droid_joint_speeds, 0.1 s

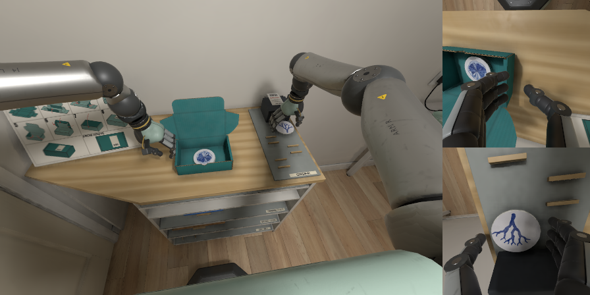R joints 95 24 -130 37 -65 32 20, 701 -398 36, 4 0 -100, 3 100 0, 108, tips 0 -64 145, 23 62 146, 0 62 146, -23 61 147. L joints 109 34 -118 99 -58 16 65, 561 136 103, 3 -22 -98, 2 98 -21, 26, tips 0 23 145, 23 -21 147, 0 -21 147, -23 -21 147. Torso joints 727. Base. Head -8 50. Camera 133 -11 609, 63 -9 -77, -14 -99 0

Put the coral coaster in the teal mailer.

[-0.02, -0.01, 0.02, 0.01, 0.02, -0.02, 0.02, 0.14, 0.000, 0.000, 0.000, 0.000, 0.000, 0.000, 0.000, 0.000, 0.000, 0.000, 0.000, 0.000, 0.00, 0.00, 0.00, 0.00, 0.00, 0.00, 0.00, 0.79, 0.000, 0.000, 0.000, 0.000, 0.000, 0.000, 0.000, 0.000, 0.000, 0.000, 0.000, 0.000, 0.000, 0.000, 0.000, 0.00, 0.00, 0.00]
